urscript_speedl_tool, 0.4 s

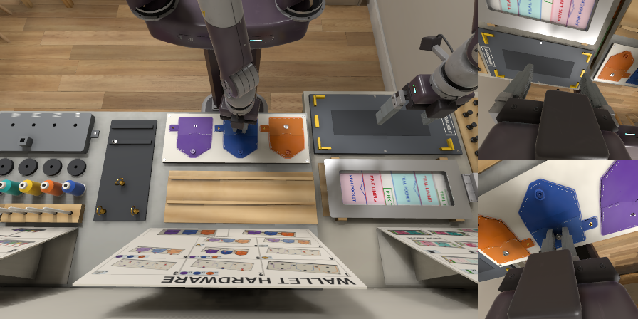R 0 650 320, 0 100 0, -98 0 18, 17. L 374 504 272, 0 100 0, -100 0 1, 94. Base. Camera 682, 0 95 32, 100 0 0

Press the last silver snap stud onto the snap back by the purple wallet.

speedl(in_tool([0.002, 0.006, -0.030, 0.00, 0.00, 0.00]), a=5) # right
rq_move(194) # right
speedl(in_tool([0.000, 0.000, 0.000, 0.00, 0.00, 0.00]), a=5) # left
rq_move(0) # left
set_base([0.000, 0.000, 0.000])
